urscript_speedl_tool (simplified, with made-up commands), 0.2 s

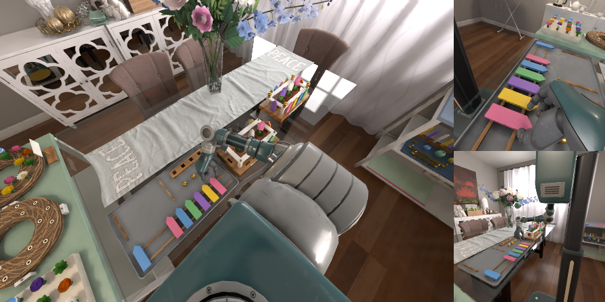R -73 698 250, 30 90 -30, -70 0 -71, 23, tips 14 21 124, 15 73 125, 6 43 74, -10 40 66, -21 39 60. Base. Head -46 60. Camera 754, 0 87 49, 100 0 0

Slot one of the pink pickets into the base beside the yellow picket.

speedl(in_tool([-0.028, 0.001, 0.063, 0.01, 0.00, -0.02]), a=5)
rq_move(196)
set_thumb([0.000, 0.000, 0.000])
set_index([0.000, 0.000, 0.000])
set_middle([0.000, 0.000, 0.000])
set_ring([0.000, 0.000, 0.000])
set_little([0.000, 0.000, 0.000])
set_base([0.000, 0.000, 0.00])
set_head([0.00, 0.00])
